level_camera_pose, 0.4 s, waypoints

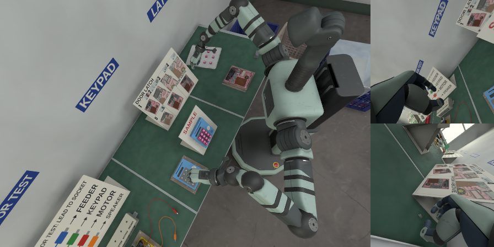R -120 1029 831, -16 99 6, -64 -6 -77, 10, tips 15 23 90, 15 55 92, 6 36 63, -8 34 55. L -125 809 71, -49 86 -15, 86 46 -21, 11, tips 13 -23 104, 12 -56 105, 5 -36 62, -8 -34 55. Base. Camera 1093, -17 91 37, 98 19 0
R470757458484599506436494423010t500500500i500500500m500500500r500500500 L469702268451586485586546479011t500500500i500500500m500500500r500500500 B500500500

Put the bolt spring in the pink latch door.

R463765461500600500439499421010t500499500 L469702268450586485586546479011
